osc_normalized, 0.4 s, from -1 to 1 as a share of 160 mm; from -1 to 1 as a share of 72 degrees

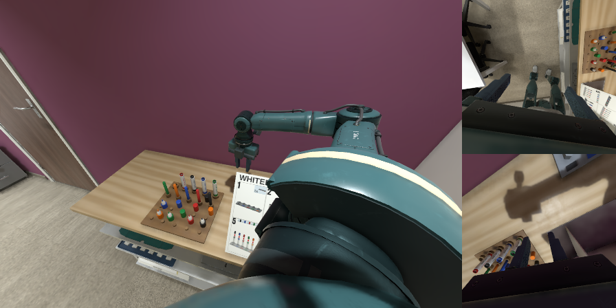R 349 -491 197, 0 -4 -100, -99 -12 0, 36. L 393 140 443, 0 0 -100, 0 -100 0, 110. Base. Head -52 36. Camera 83 -69 624, 50 -64 -59, -79 -62 0

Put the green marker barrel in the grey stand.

[0.473, 0.388, -0.166, 0.025, 0.005, -0.001, 0.35, 0.000, 0.000, 0.000, 0.000, 0.000, 0.000, -1.00, 0.000, 0.000, 0.000, 0.000, 0.000]
